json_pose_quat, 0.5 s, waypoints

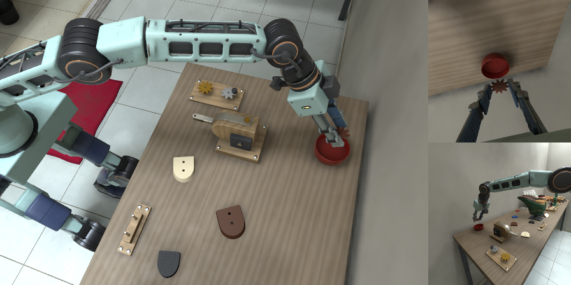R 826 272 102, 58 3 -82, -6 100 0, 43. Base. Camera 734 -160 746, -23 41 -88, 92 38 -6
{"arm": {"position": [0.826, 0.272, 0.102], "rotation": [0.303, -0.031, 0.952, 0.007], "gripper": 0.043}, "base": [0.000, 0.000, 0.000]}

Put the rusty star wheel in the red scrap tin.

{"arm": {"position": [0.827, 0.270, 0.060], "rotation": [0.303, -0.031, 0.953, 0.007], "gripper": 0.033}}
